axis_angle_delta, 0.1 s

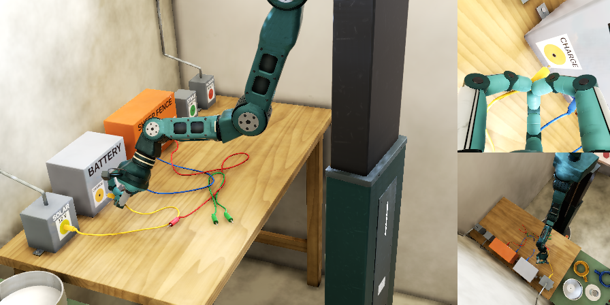R 529 204 53, 64 9 -77, 48 -83 30, 2, tips 0 -11 137, 5 3 134, -9 5 138. Base. Camera -583 1210 983, 51 -71 -49, -83 -55 -6

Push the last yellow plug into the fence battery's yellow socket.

position: 0.3 0.4 -0.2; rotation: 0.07 0.15 0.99 1.2; gripper: 0.0; thumb: 0.0 0.6 -0.5; index: -0.5 -0.3 -0.3; middle: 1.0 -0.6 -0.7
base: 0.0 0.0 0.0
